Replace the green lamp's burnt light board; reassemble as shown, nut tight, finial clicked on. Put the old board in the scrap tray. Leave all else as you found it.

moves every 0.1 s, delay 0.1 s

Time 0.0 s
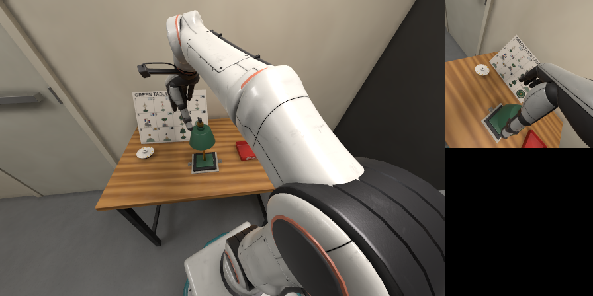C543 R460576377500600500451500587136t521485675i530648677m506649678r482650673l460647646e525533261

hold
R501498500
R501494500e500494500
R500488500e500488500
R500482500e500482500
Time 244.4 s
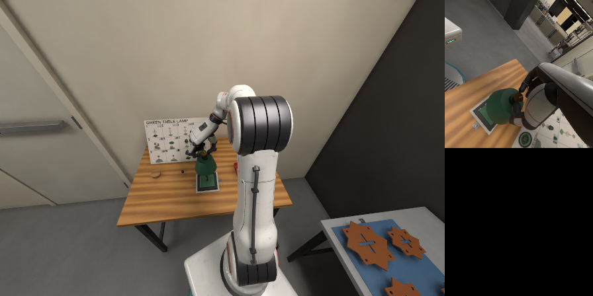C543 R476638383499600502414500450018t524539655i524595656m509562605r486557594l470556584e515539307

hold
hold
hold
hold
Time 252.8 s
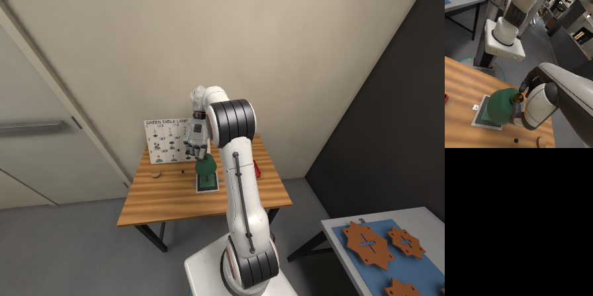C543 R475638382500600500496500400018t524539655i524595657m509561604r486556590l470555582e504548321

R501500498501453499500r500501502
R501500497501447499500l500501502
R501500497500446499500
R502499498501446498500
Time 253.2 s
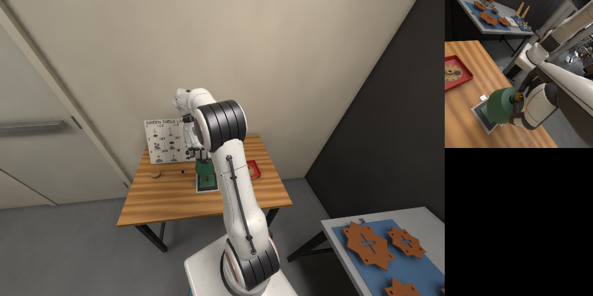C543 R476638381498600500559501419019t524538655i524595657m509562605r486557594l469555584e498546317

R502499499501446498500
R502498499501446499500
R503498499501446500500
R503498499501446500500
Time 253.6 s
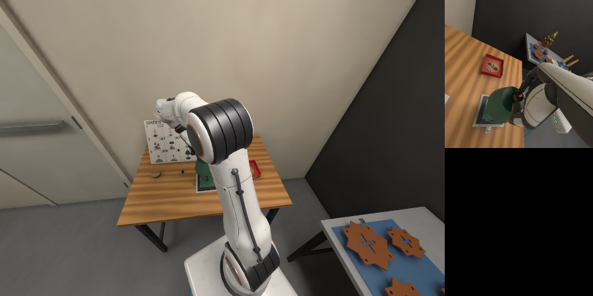C543 R477638381499600499599500488019t524538655i524595657m509562605r486557594l469556584e499539302

R502498500502446500500
R502498501502448500500
R502497501502449501500
R502497501502452501500
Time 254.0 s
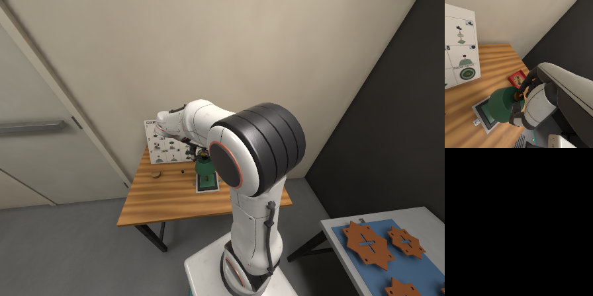C543 R477639382501600499577500564019t524538655i524595657m509562605r486557594l469556584e512533283

R501498500502453502500
R501498501502459502500
R501497501502467502500
R501497501502474502500
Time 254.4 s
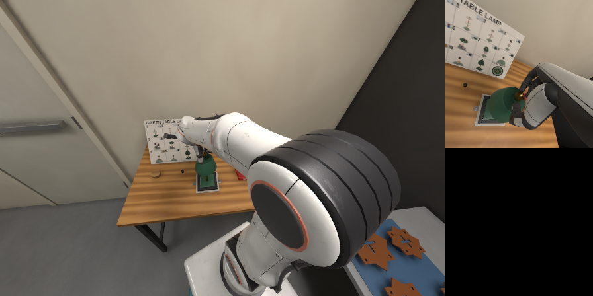C543 R477639382501600499518501598019t524538655i524595657m509562605r486557594l469556584e522532268

R501498501501478501500
R501498501501481501500
R501499501501484502500
R501499501501485502500
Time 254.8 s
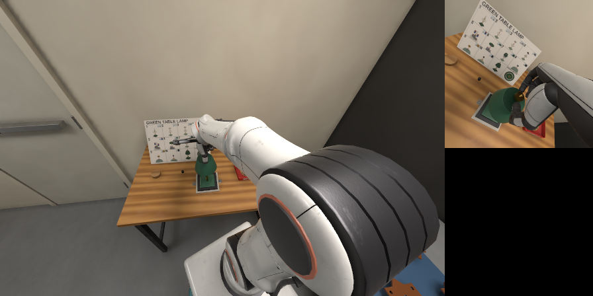C543 R477638382501600499483501598019t524538655i524595657m509562605r486557594l469556584e523533264

R501499501501486501500
R501499501501486501500
R500499501500485501500
R500499501500484501500
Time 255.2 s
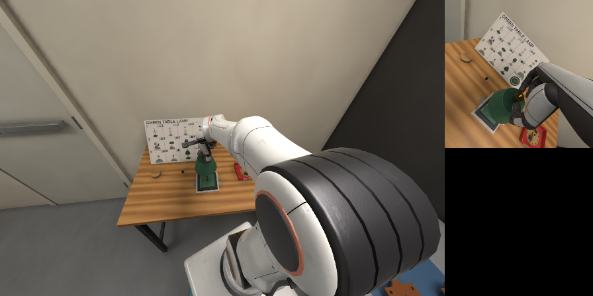C543 R477638382501600500461500592019t524538655i524595657m509562605r486557594l469556584e522533264

R500499501500484501500
R500499501500482501500
R500499501500480501500
R500500501500476501500
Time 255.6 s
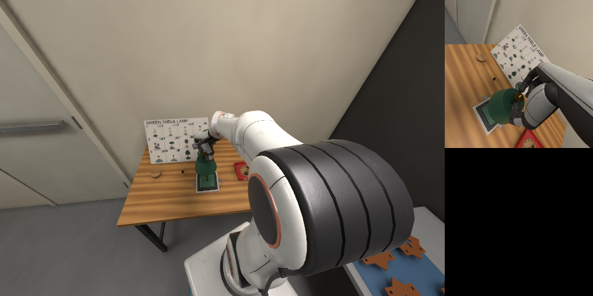C543 R477638383501600500439500579019t524538655i524595657m509562605r486557594l469556584e520532268

R500500501500473501500
R500500501499469501500
R500500500499465500500
R500501500499461500500
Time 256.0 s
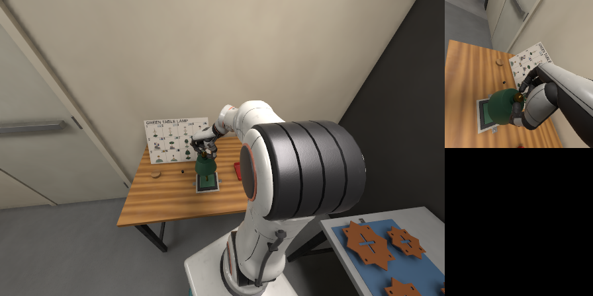C543 R476638383500600501412500548019t524538655i524595657m509562605r486557594l469556584e519532278

R499501500499458501500
R499501500499455500500
R499501499499453499500
R499501499498456499500
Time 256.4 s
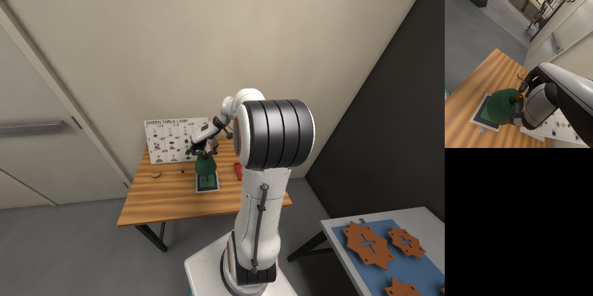C543 R476638383500600502401500486019t524538655i524595657m509562605r486557594l469556584e517535297

R500501499497462499500
R500501499497474499500
hold
hold
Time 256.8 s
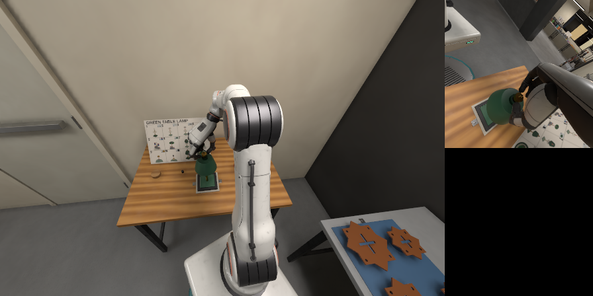C543 R475638383499600501424500436019t524538655i524595657m509562605r486557594l469556584e514541311

hold
R501499498500500500500t500504500i500497500
Rt500505500i500495500
R501499499i500495500
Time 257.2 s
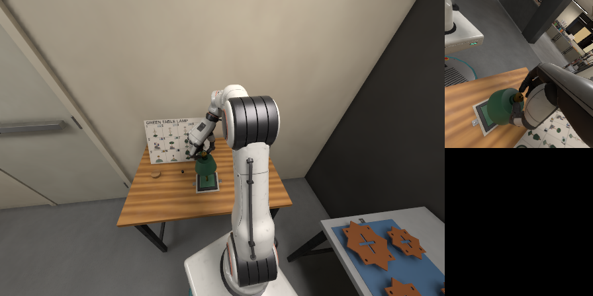C543 R475638382500600500424500435018t524539655i524594657m509562605r486557594l469556584e513541312

Rt500500499i501495500
Rt500497499i501495500
Ri501495500
Rt499500500i500499499
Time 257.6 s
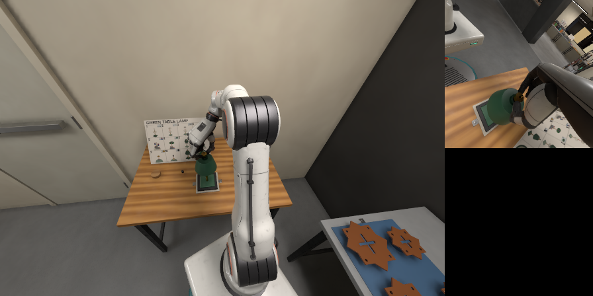C543 R476638383500600500424500435013t524541654i525589657m509562605r486557594l469556584e513541313

Rt500504499i500498498m500500499r500500499l501500499
Rt500507498i500496497m500500495r500500496l501501496
Rt501507498i501494497
R501499499500503500500t501504499i501495498m500500495r500500496l501501496
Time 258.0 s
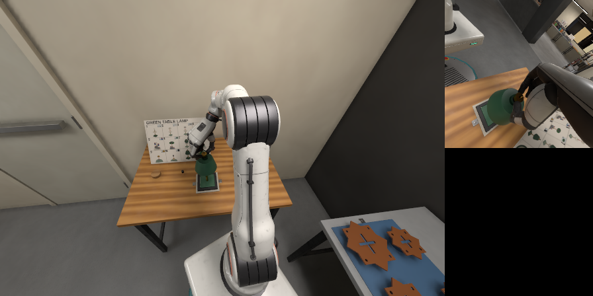C543 R475638383500600500424500435011t524542654i525587656m509562604r486557592l470556583e513541312

R501499500500515500500t501505499i501494498m500500496r500500496l501501497
R502498500500528500500m500500496r500500496l501501497
R503498500500538500500i501494498m500500496r500501496l500501497
R503498499500544500500m500500496r500501496l500501497
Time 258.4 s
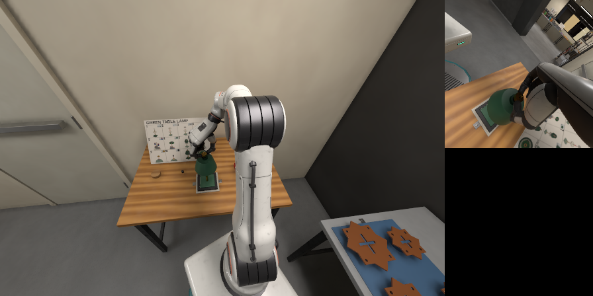C543 R476638383500600499412500453010t524543654i525587656m509562597r486557587l470557578e515539308

R504498499501546501500t501505498m500500496r499501496l500501497
R504498499502544501500m500500496r499501496l500501497
R504498499502542500500m500501496l500501497
R503498498502539500500r500502498
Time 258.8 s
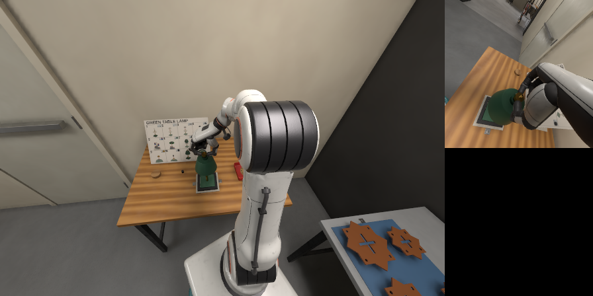C543 R476638383500600498401501517010t524544654i525586656m509562592r486558582l470559574e518534290

R502498498502534500500
R502498497502530500500
R501498497501526500500m500501499r499502499
R501498498501524499500
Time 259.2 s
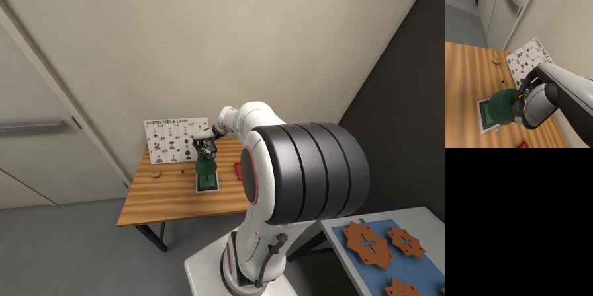C543 R477639383500600499424501565010t524544654i525587656m509563590r486560580l469559573e519532274

R501499498501521499500
R501499498501518499500
R501499498501516499500
R501499499501515499500
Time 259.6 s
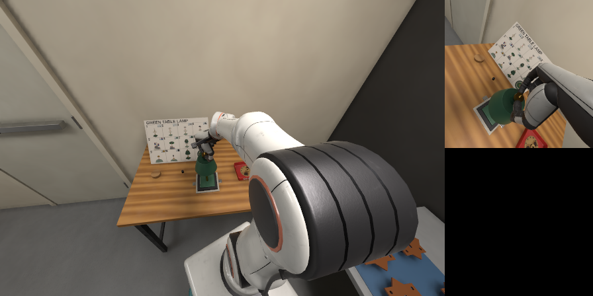C543 R477638382500600499449501586010t524544654i525586656m509564589r485561580l469559572e521532266

R501499499500514500500
R500499498500514500500
R500499498500514499500
R501499498500514499500
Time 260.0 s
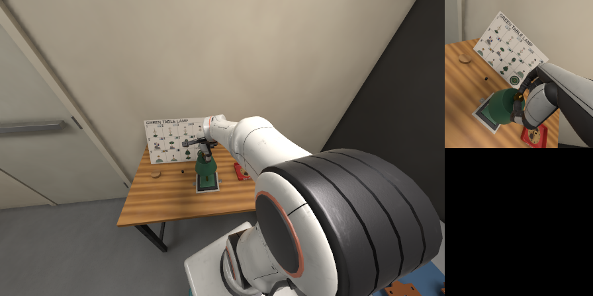C543 R477638382499600499469500595010t524544654i525586656m509564589r485561580l469559572e522533263

R501499499500516499500
R501500498500518499500
R500500498500520499500
R500500498500524500500
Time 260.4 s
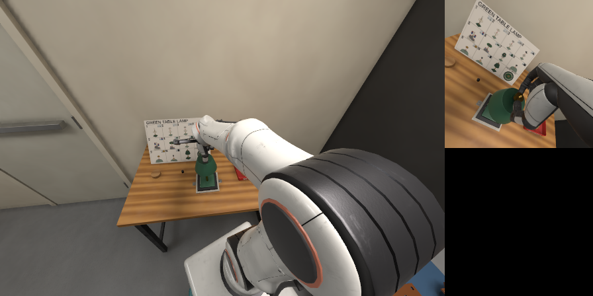C543 R477638382500600500493500600011t524543654i526586656m509564589r485561580l469559572e524533264

R500500499500529500500
R500500498499535499500
R499501498499542499500
R499501498499547499500
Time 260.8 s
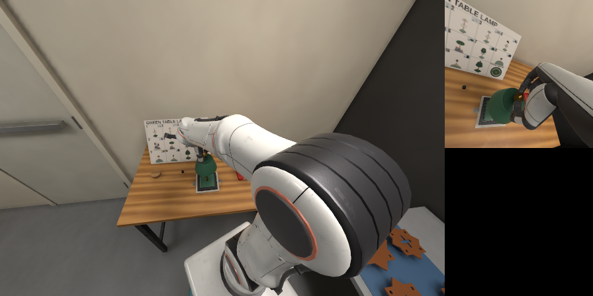C543 R477638382499600500536500593011t524543654i526586656m509564589r485561580l469559572e522532270

R498501497498550499500
R497501497497552499500
R497501498497552499500
R497502498497552499500
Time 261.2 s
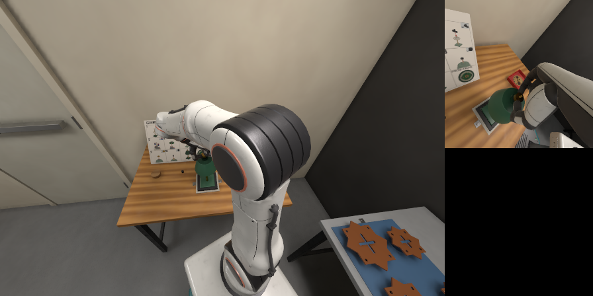C543 R477638381499600502590500544011t524543654i526586656m509564589r485561580l469559572e509534287

R497502498498552500500
R497502499498552501500
R497501499497551501500
R498501500497552501500
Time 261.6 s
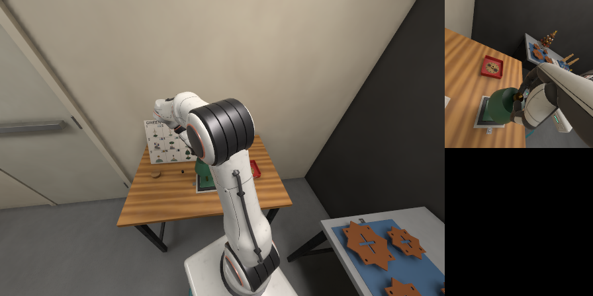C543 R476638381500600502595500468011t524543654i526586656m509564589r485561580l469559572e498541305

R498501501498552501500
R499501501499552502500
R499500500499551502500
R500499500499547502500
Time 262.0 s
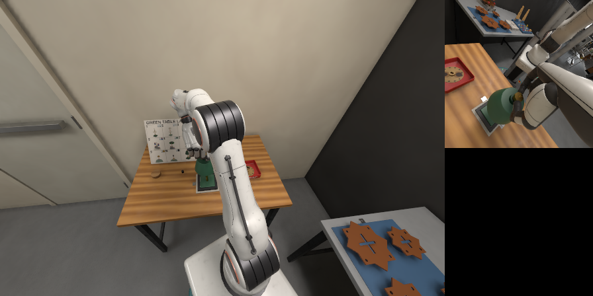C543 R476638381502600501543500410010t524543654i526585656m509564589r485561580l469559572e498548319

R500499501500541502500
R500499501500533503500
R501499500500518503500
hold
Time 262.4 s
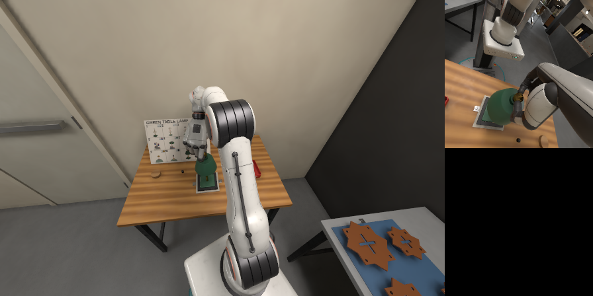C543 R475638382502600500483500402011t524543654i526585656m509564589r485561580l469559572e505547321

R500499499
hold
Rt501505499i500497499
Rt500502500i500499500
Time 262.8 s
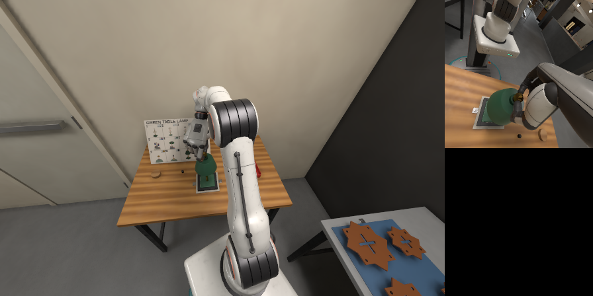C543 R475638382501600500478500402011t523543654i526585656m509564589r485561580l469559572e506547321

Rt500499500i500501500
Rt500498500
Rt500498499i500502499
Rt501498500i500502500
Rt500497500i499503500
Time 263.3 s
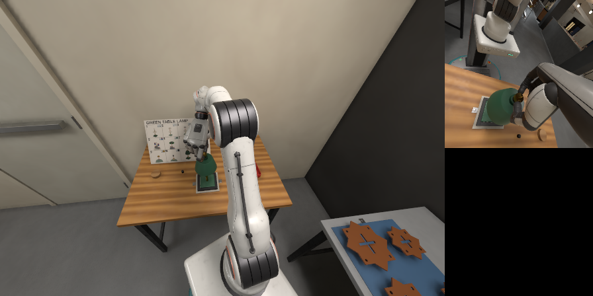C543 R475638382500600500478500402014t523540654i525588656m509564589r485561580l469559572e506547321

Rt500499500i499504500m500499503r500499502l500499502
Rt500501500m500498509r501496505l501497504
Rt501502500i500503500m500497511r501496506l500497508
Rt501500501i500503501m500498510r501498508l500499505
R501500498500494500500m500500508r500500506l500500503
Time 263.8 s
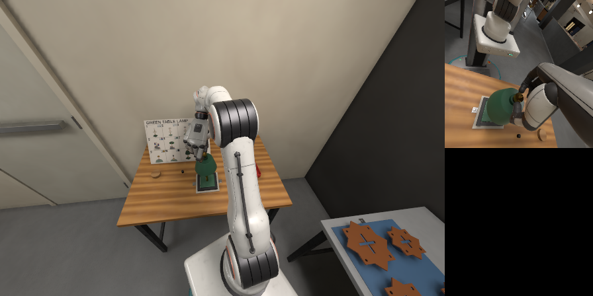C543 R475638382500600500478500402016t523540654i525592656m509562597r486557584l469557577e506547321

R502500497500486500500r500499504l501500502
R502500497501477500500t500499500r499500503l501500502
R501500497501469500500m500500501r499500503l501500502
R500500497500459500500l500500502
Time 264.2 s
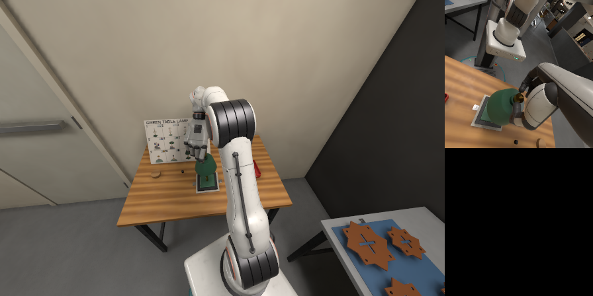C543 R476638381500600500498500400018t524539655i525594657m509562605r486556591l469556581e504547321

R500500497500451499500r500500502l500500502
R501500497501447498500
R502499498501446498500l501499502
R502499498500446499500
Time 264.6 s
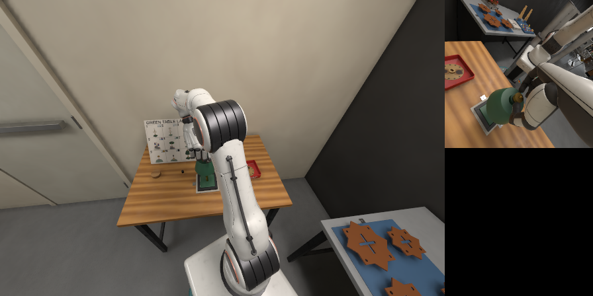C543 R476639381499600500562501422018t524538655i525594657m509562605r486557594l469556583e498546316

R502499499501446499500
R502499499501446499500
R502498499501446499500
R502498500501446500500
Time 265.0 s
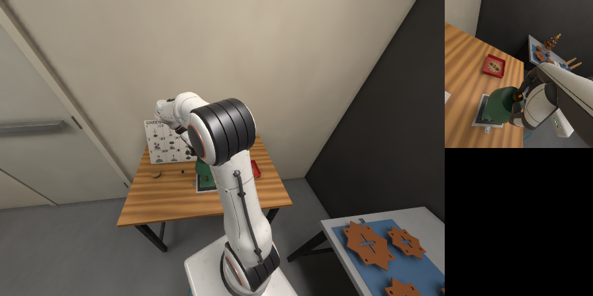C543 R477639381499600499600501492018t524538655i525594657m509562605r486557594l470555585e500538301

R503497500502447500500
R503497500502449501500
R502498500502449501500
R501498501502451501500
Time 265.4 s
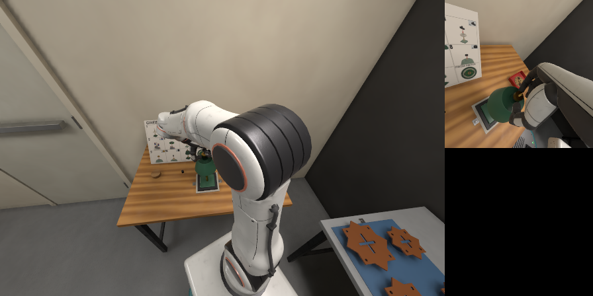C543 R477639381500600499575501567018t524538655i525594657m509562605r486557594l470555585e513533282

R501497501502455501500
R501497501502462502500
R501498501502469502500
R501498501502475501500
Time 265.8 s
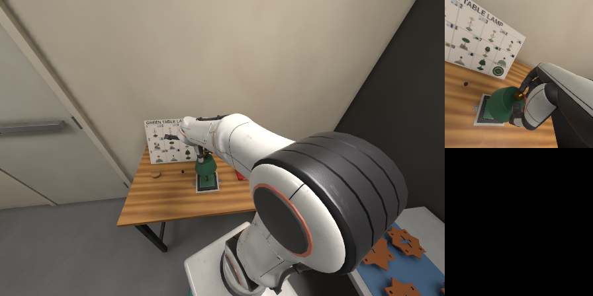C543 R477639382501600499516501599018t524538655i525594657m509562605r486557594l470555585e523532268

R501498501501479501500
R501498501501482502500
R501498501501484502500
R501499501501485501500
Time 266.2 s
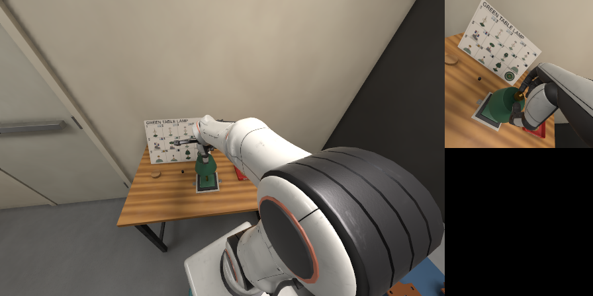C543 R477639382501600499482501598018t524538655i525594657m509562605r486557594l470555585e523533264

R500499501500485501500
R500499501500485501500
R501499501500485501500
R501499500500485501500
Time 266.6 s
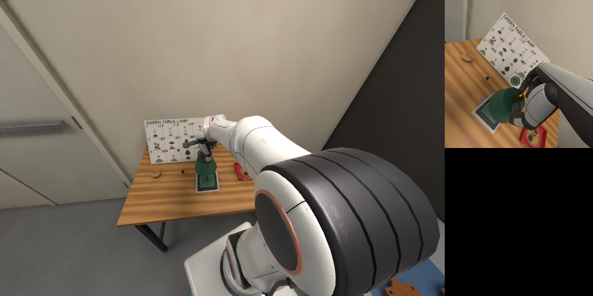C543 R477638382501600500460501592018t524538655i525594657m509562605r486557594l470555585e522533264

R500499501501484501500
R500499501500481501500
R500499501500479501500
R500500501500476501500
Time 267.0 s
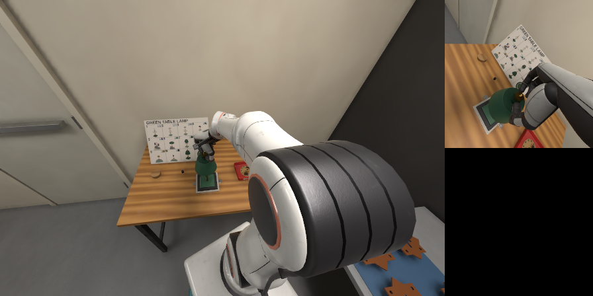C543 R477638382501600500437501578018t524538655i525594657m509562605r486557594l470555585e520532268

R500500501500472501500
R500500501500468501500
R499500501499464501500
R499501500499460500500
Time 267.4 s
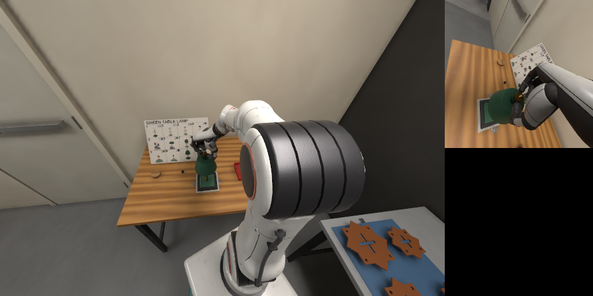C543 R477638382500600501411500545018t524538655i525594657m509562605r486557594l470555585e519532278

R499501500499457500500
R499501500499455500500
R499501499498454500500
R500501498498457499500
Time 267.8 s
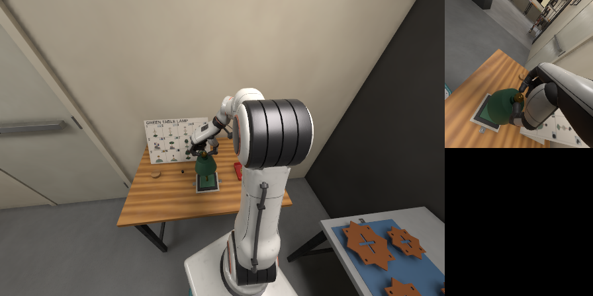C543 R476638383500600502402500482018t524538655i525594657m509562605r486557594l470555585e517535298

R500501499498463499500
R500501499498477499500
hold
hold
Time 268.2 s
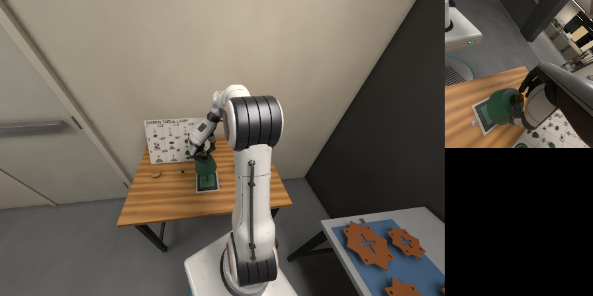C543 R476638382499600502424500435018t524538655i525594657m509562605r486557594l470555585e514541311

hold
Rt500502500i500498500
Rt500505500i500495500
Rt500505500i500495500
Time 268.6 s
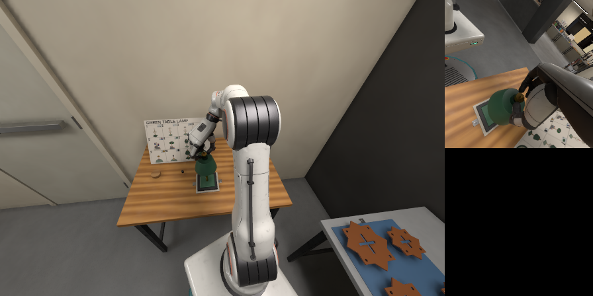C543 R476639382500600500424500435017t524539655i525593657m509562605r486557594l470555585e513541312

Ri500495500m500500501
Rt500502500i501495500
Rt500497500i501495500
Rt500499499i500498499
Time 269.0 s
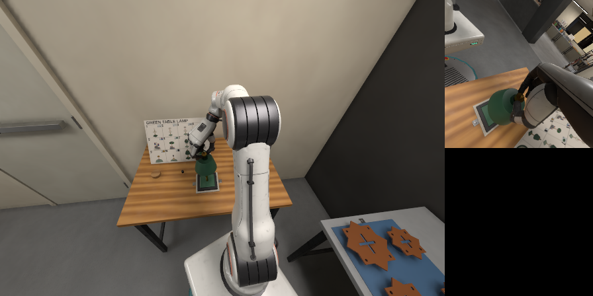C543 R476638382500600500424500435010t524543655i525588657m509561605r486557594l470555585e513541312

Rt501506497i501494496m500500497r500501497l500500498
Rt501513495i502489493m500499495r500500496l501500496
Rr500500496l501501496
R501498499500501500500t501512496i502487495m500500495r500500496l501501496
R501498499500511500500i502487495m500500495r500500496l501501496
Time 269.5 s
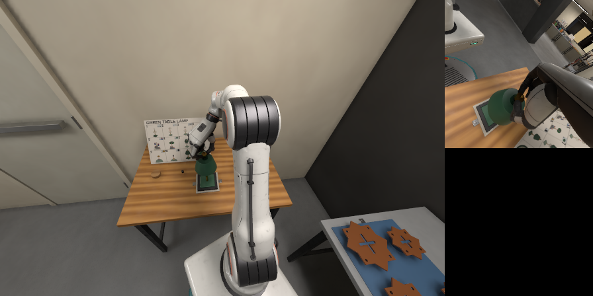C543 R476639382500600500424500435008t524544653i525586656m509561601r486557590l470556581e513541312

R501498500500524500500t501512496r500501496
R502498500500536500500t502513495i503486494m500500496r500501496l500501497
R502498500500544500500m500500496r500501496l500501497
R503498500501546500500m500500496r500501496l500501497
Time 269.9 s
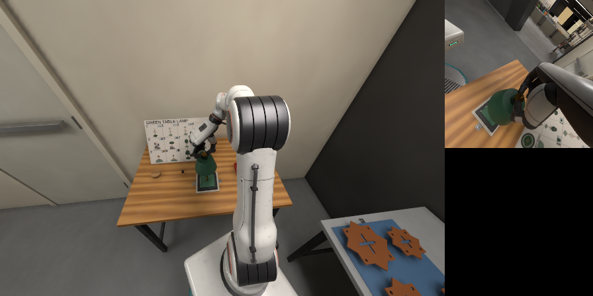C543 R476639382501600499407500463008t524544654i525586656m509561596r486557585l470557577e516538305

R503497499502545501500i502486493m500501496r500501496l500501497
R503497499502543501500
R503498499502540500500m500502498r499502498l500501498
R502498498501535500500
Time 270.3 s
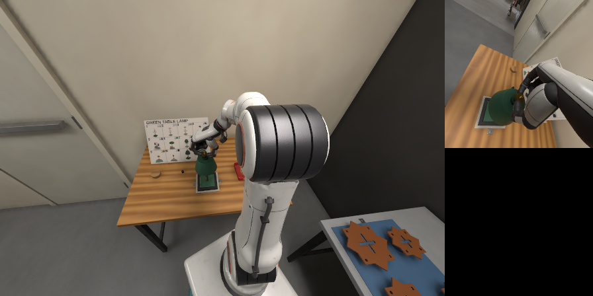C543 R476639383500600498404501529008t524544654i526585656m509562591r486558581l469558573e518533286

R501497498502531500500m500502498r499502499
R501498498502528499500
R501498498501524499500
R501498498501521499500
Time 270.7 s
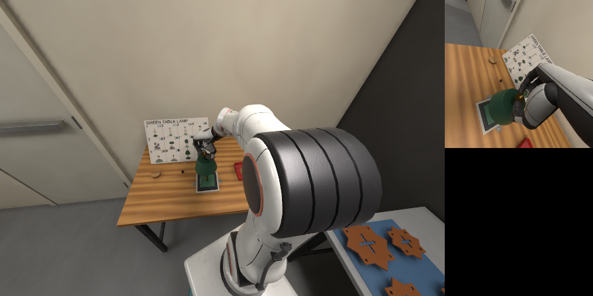C543 R477639382500600499429501571009t524544654i526585656m509564589r486560580l469559572e520532271

R501498499501519499500
R501498499501517500500
R501498499501515500500
R501499498500514499500
